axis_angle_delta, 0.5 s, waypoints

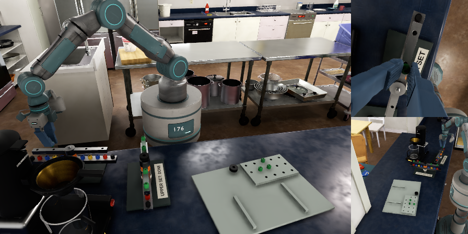R 239 -591 155, 0 1 -100, -94 33 0, 13. Base. Camera 1120 -377 720, -81 29 -52, 34 94 -1

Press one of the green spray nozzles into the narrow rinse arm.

position: 0.0 0.2 -3.1; rotation: -0.86 0.52 0.00 0.5; gripper: 0.0
base: 0.0 0.0 0.0
